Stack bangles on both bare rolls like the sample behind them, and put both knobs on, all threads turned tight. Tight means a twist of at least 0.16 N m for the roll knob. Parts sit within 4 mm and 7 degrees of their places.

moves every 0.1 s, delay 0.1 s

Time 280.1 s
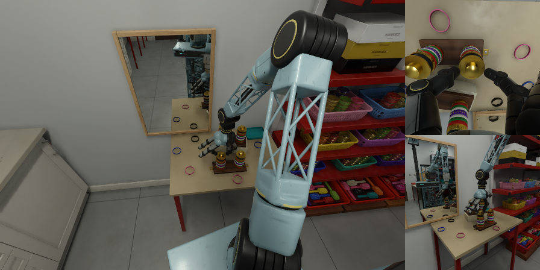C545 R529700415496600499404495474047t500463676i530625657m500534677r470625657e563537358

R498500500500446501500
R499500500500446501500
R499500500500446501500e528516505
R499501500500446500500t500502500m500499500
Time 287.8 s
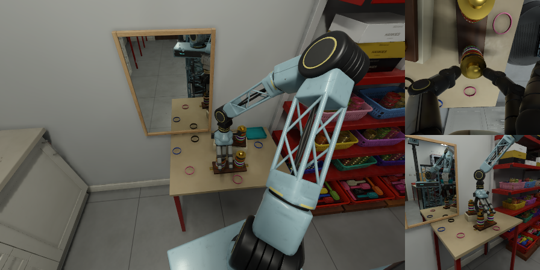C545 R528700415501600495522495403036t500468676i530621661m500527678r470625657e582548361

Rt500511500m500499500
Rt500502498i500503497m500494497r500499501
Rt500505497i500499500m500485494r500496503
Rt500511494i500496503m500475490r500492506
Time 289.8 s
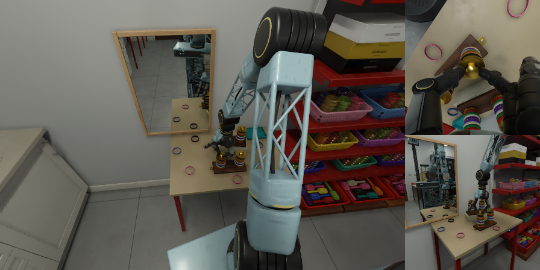C545 R529701415497600503433495574025t500473675i530603673m500522677r470596676e546533356

R499500500500556499500
R499499500500557499500
R499499500501557499500
R499499500501556499500
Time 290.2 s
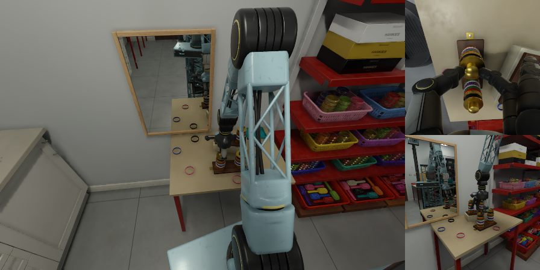C545 R529701414500600504519496598025t500473676i530603673m500521677r470595676e527532354

R499499500501551499500
R499499501500543499500
R499499501500533499500
R499499501501523499500
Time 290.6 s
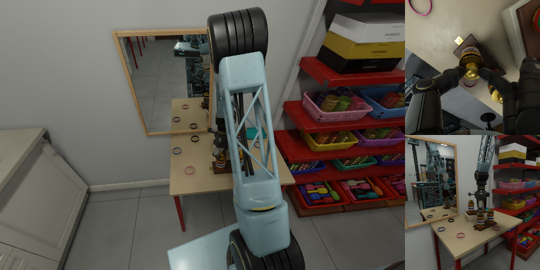C545 R529701414503600502574496567025t500473676i530603673m500521677r470595676e515533354

R499499501501513499500
hold
R499499501500501500500
hold
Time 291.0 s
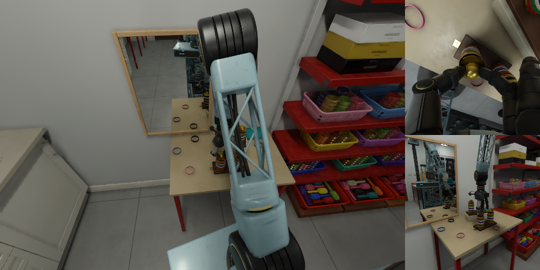C545 R529701414504600502582496557025t500473676i530603673m500521677r470595676e513534354

Ri500506496m500479492r500499500
Rt500509498i500502499m500490497
Rt500499500i500501500m500499500r500501500
Ri500499500m500501500r500501500
Rt500499500
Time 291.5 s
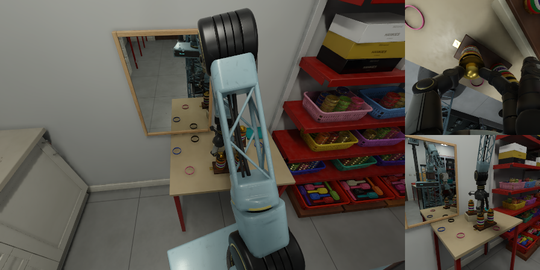C545 R529700414504600503582496557027t500472676i530604673m500522678r470595676e513534353

Rt500499500i500498501m500501500
Rt500498500i500500501m500502500r500503498
Rt500494500i500502499m500507500r500507497
Rt500491500i500514491m500511500r500516491
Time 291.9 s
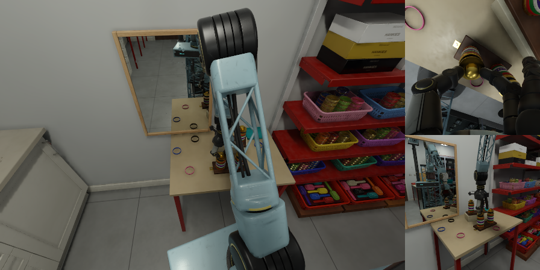C545 R528700414504600503582495558030t500471676i530603673m500525678r470597675e513534353

Rt500493500i500514490m500509500r500516490
Rt500496500i500512491r500516489
Ri500513490r500514490
hold
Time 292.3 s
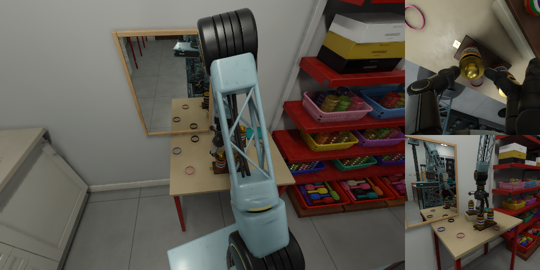C545 R528700414504600503581495558047t500463676i530613667m500534678r470616664e513534353

Ri500510491r500506495
Ri500505496
R500500500500485500500i500505496
R501501500500463500500r500503497
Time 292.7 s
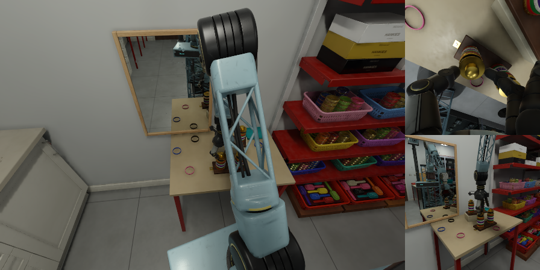C545 R528700414504600503581495559048t500463676i530620661m500534678r470622660e514533353

R501501500500448500500r500504496
R501501500500443501500
R500500500500443501500
R501499501500443501500r500503497
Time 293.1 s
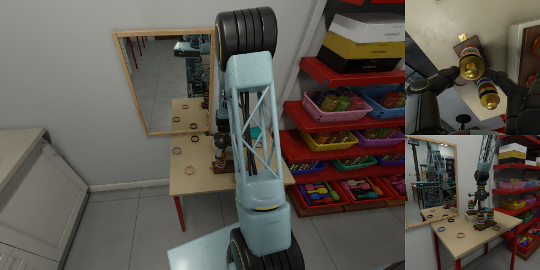C545 R528701414502600505530495595048t500463676i530624657m500534678r470622660e524532354

R501499501500443501500
R501500501499443501500
R501500501499443501500
R500500501500443501500r500503497
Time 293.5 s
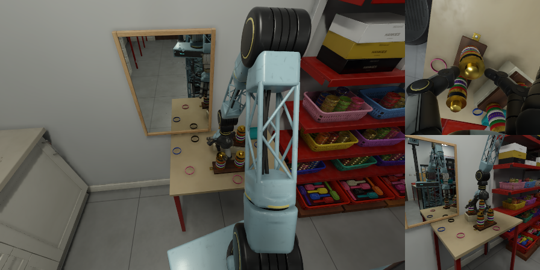C545 R529701414498600504449496586048t500463676i530624657m500534678r470621661e540532355

R500500500500443502500
R499500500500443501500
R500500501500444501500r500503497
R499500501500445501500
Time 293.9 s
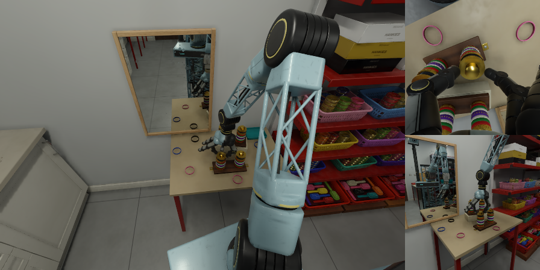C545 R529701415495600501402495521048t500463676i530625657m500535678r470620662e555535357

R500500501500445501500r500503497
R499500501500446501500r500506495
R498500500500446501500
R499500500500446501500r500505496
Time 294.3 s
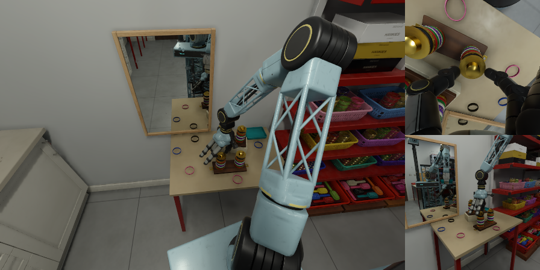C545 R528701415496600497423495436048t500463676i530625657m500535678r470620661e570541359

R500500500500446500500r500503497
R499501499500446500500t500503500m500497500
R499500499500447501500t500507500m500493500e524516504
R499500499500453501500t500510500m500490500
